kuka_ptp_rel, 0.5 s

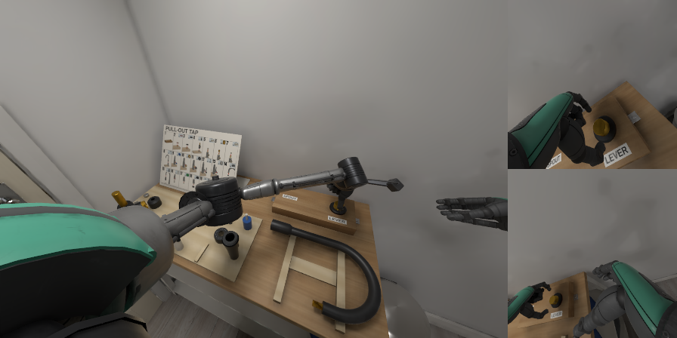R joints 48 39 -24 75 80 -67 47, 624 -204 971, -8 86 -50, 91 -15 -40, 96, tips 15 -12 123, 21 106 124, 4 106 125, -13 107 122, -28 104 102. L joints 67 15 -67 72 27 -76 63, 631 34 877, 0 0 -100, -99 -16 0, 42, tips 15 -8 118, 15 -86 119, 7 -44 74, -10 -41 65, -22 -39 59. Torso joints 270. Base. Head 32 31. Camera 119 48 1340, 67 46 -59, 53 -84 -5

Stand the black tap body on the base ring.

L: GRIP(95.8)
L: SET_thumb({thumb_x 1.3, thumb_y 19.4, thumb_z 3.9})
L: SET_index({index_x 8.3, index_y -18.6, index_z 4.9})
L: SET_middle({middle_x 0.0, middle_y -55.0, middle_z 50.1})
L: SET_ring({ring_x 0.0, ring_y 0.8, ring_z 1.6})
L: SET_little({little_x 0.7, little_y 0.0, little_z 1.0})
